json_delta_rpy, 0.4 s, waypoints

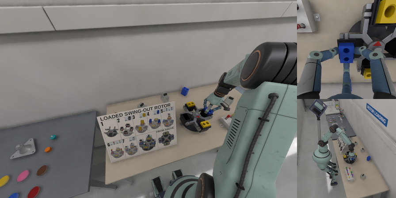R 352 -339 116, -1 0 -100, 52 85 0, 38, tips 0 -27 146, 24 13 146, -23 13 146. Base. Camera 51 188 683, 66 -18 -73, -27 -96 0

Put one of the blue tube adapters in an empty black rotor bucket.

{"arm": {"position": {"x": -0.3, "y": -0.2, "z": 0.1}, "grip": 0.37, "thumb": {"thumb_x": 0.0, "thumb_y": -6.7, "thumb_z": 0.1}, "index": {"index_x": 6.6, "index_y": 3.7, "index_z": 0.1}, "middle": {"middle_x": -6.7, "middle_y": 3.5, "middle_z": 0.1}}}
